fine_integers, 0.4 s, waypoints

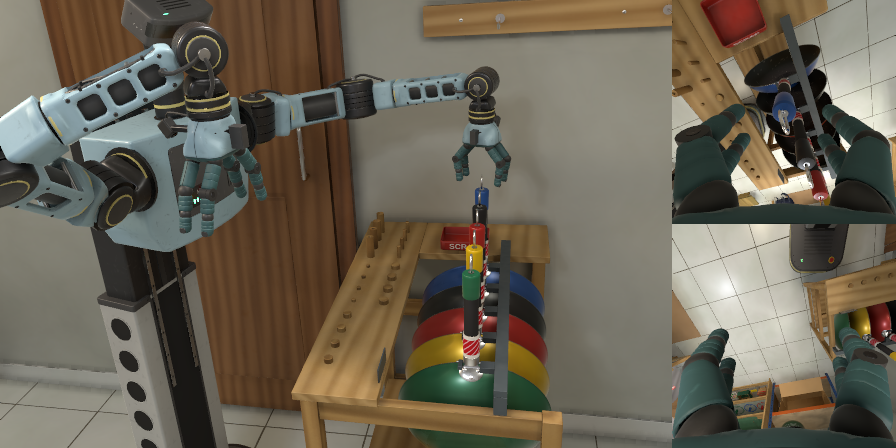R 369 -271 494, 0 0 -100, 0 100 0, 112, tips 19 -66 131, 19 66 131, -19 66 131, -19 -66 131. L 514 506 274, 0 0 -100, 99 -14 0, 80, tips 19 48 131, 19 -49 131, -19 -47 131, -19 48 131. Base. Camera 947 -973 847, -45 80 -40, 88 46 -8
36910,-27119,49354,10,-31398,9,11170,1860,-6589,13114,1857,6573,13120,-1857,6573,13120,-1857,-6574,13120,51396,50641,27446,23765,20537,-6,7996,1876,4761,13092,1857,-4855,13094,-1857,-4741,13122,-1857,4814,13093,0,0,0

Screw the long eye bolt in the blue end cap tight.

36947,-27125,49343,6,-31405,1,11170,1860,-6583,13117,1857,6567,13123,-1857,6567,13123,-1857,-6567,13122,48083,48409,32302,23755,20548,-17,8000,1849,4811,13098,1857,-4872,13078,-1857,-4855,13096,-1857,4909,13102,1,21,1
